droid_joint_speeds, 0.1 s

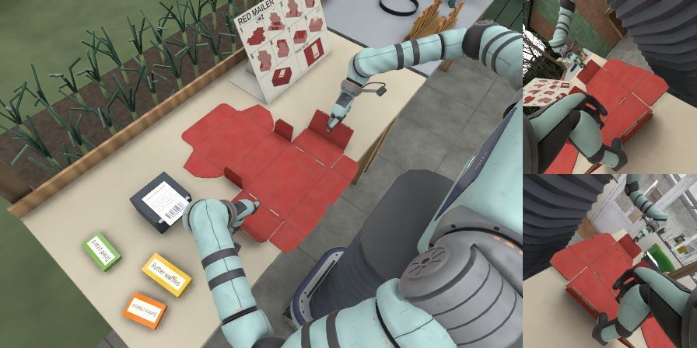R joints 42 63 -60 96 122 -58 -53, 407 -216 70, 1 4 -100, 0 100 4, 29, tips 12 12 90, 13 70 91, 5 36 62. L joints 22 42 -22 96 108 -93 -37, 404 213 69, 1 -3 -100, -1 100 -3, 28, tips 12 -12 90, 13 -70 92, 5 -37 62. Torso joints 306. Base. Camera 166 457 829, 33 -42 -84, -76 -65 3

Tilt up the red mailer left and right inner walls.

[0.36, -0.16, -0.32, 0.21, -0.65, 0.01, 0.80, 0.67, 0.000, 0.000, 0.000, 0.000, 0.000, 0.000, 0.000, 0.000, 0.000, 0.23, -0.08, -0.32, 0.20, -0.41, -0.03, 0.54, 0.68, 0.000, 0.000, 0.000, 0.000, 0.000, 0.000, 0.000, 0.000, 0.000, -0.001, 0.000, 0.000, 0.00]
